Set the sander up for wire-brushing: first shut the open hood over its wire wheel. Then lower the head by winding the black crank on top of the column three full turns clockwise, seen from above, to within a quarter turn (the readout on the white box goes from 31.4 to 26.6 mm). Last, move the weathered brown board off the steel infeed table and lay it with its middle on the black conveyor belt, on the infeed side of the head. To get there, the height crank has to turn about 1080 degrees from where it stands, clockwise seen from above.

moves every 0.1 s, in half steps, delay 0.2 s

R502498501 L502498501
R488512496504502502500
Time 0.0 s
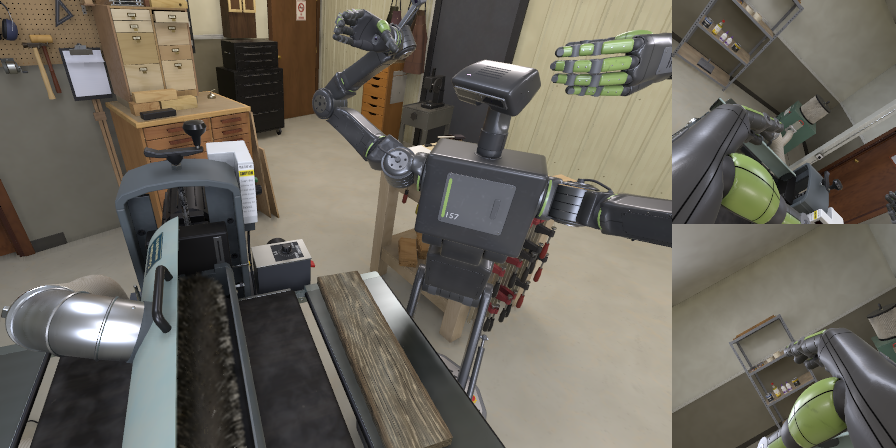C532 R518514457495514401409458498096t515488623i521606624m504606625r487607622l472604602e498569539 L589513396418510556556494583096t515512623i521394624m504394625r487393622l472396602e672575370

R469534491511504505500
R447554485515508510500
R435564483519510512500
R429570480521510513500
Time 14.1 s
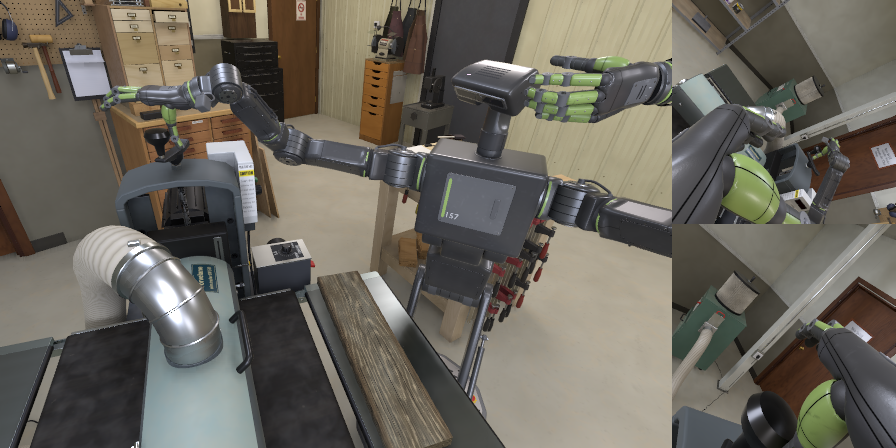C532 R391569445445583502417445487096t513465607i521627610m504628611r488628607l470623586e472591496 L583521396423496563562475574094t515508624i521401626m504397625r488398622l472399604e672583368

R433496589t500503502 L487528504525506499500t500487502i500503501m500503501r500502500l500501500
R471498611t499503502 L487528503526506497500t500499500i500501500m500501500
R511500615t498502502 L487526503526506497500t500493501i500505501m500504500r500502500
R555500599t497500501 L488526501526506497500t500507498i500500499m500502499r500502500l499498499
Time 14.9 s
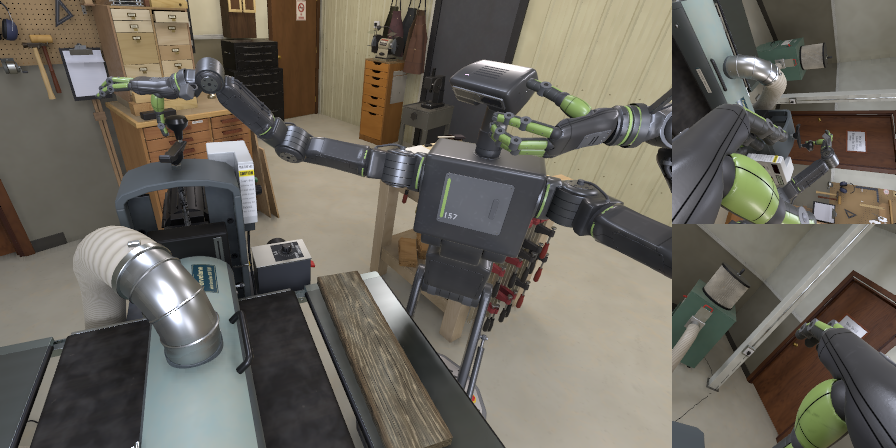C532 R380569473444583502418444488096t517470612i521627610m504628611r488628607l470623586e474593509 L575533397429472564567447552082t515501625i521406628m504403625r488402621l473405607e671595366

R571496412501500498500 L488526492526504497500t500498500i500501498m500502500r500502500l500499500
R530496392t502496498 L487526496527504496500t500490501i500497499m500504500
R491496388t504497498e480476416 L488528496528504498500t500498500i500495498m500503500r500503500l500502501
R449496405t505498499 L488528496528504498500i500500499
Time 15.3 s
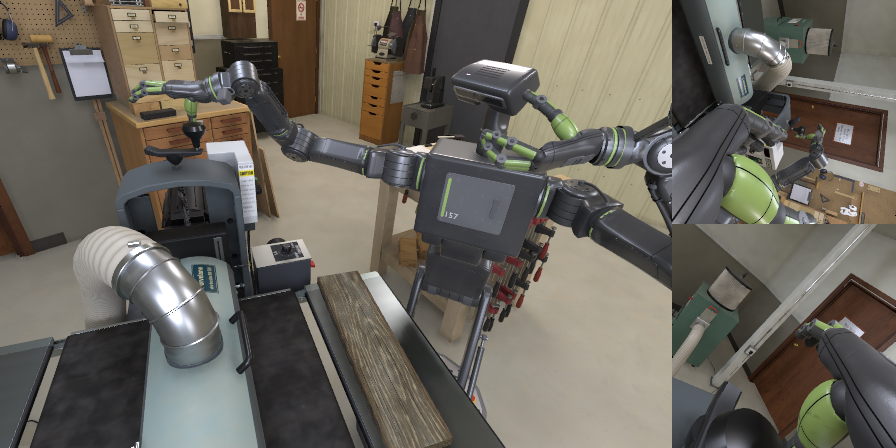C532 R400569464443582502418444488096t511467609i521627610m504628611r488628607l470623586e476595514 L573539395431460560569438537081t515501624i521405627m504405625r488404621l473404607e671601365

R418492432t506500500 L491526496526504497500t500502499i500502499m500501500r500503500
R398492471 L490524497526504497500i500504500
R394492512t504501501 L490526497528504498500t500498500i500504500m500502500r500502500l500502501
R410496558 L491526500528504498500t500496500i500501500m500501500
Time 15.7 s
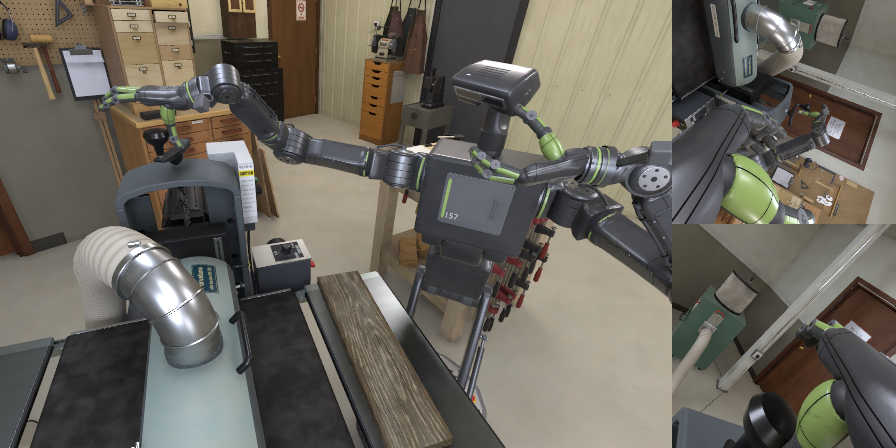C532 R391569445444583503417445487096t514464607i521627610m504628611r488628607l470623586e472590496 L570545394432450553568430522077t515498624i521405626m504408625r488407621l473406607e671607366

R436498591t500502501 L491526500526504497500t500490500i500504500m500503500r500502500l500502501
R476498614 L493526501526504497500t500499500m500502500
R517498614t497503501 L495526502526504497500t500494500i500504500m500503500r500502500l500502501
R559498597 L494526499528504498500t500503500
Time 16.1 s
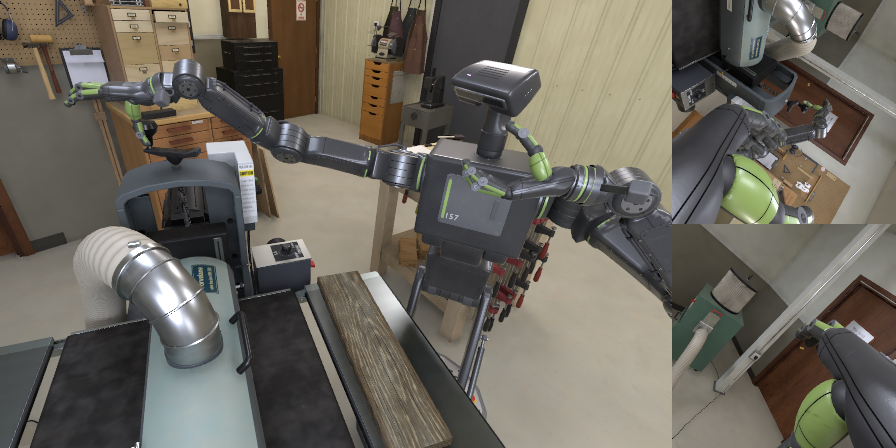C532 R372569453445583503417446488096t519464608i521627610m504628611r488628607l470623586e473585488 L567551392432441543567426505070t515494624i520408626m504409625r488409621l473408608e671612367

R592498566t496501500 L495526497528502498500t500501500i501503500m500502500r500503500l500502501
R612498523t496499500 L496526496528502498500
R615498481t497498499 L496526494526502497500t500499500i500503500m500502500r500503500l500502500
R596498438 L495528493526502497500t500494500
